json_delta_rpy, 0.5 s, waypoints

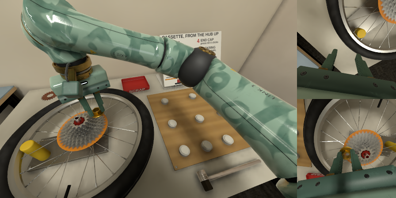R 455 79 195, -2 0 -100, -37 93 0, 21. L 454 386 206, 0 1 -100, -77 -63 -1, 50. Base. Head -14 43. Camera 205 -20 442, 71 -18 -68, -25 -97 0

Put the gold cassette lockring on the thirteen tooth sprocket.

{"right": {"position": {"x": 16.7, "y": 70.4, "z": -15.9}, "rotation": {"roll": 1.2, "pitch": -0.9, "yaw": 14.1}, "grip": 0.12}, "left": {"position": {"x": 0.0, "y": 0.1, "z": 0.3}, "rotation": {"roll": -0.1, "pitch": 0.0, "yaw": 0.0}}}
